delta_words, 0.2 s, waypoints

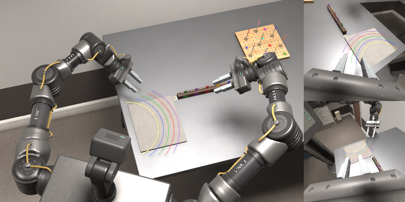R 267 1394 865, -81 59 -6, -8 -1 100, 26. L -36 1594 991, 69 65 -31, -41 0 -91, 40. Base. Camera 2483, 2 87 50, 100 -2 0

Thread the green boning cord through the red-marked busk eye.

R right 0 L right 6 down 10 near 2 close 31 B500500500
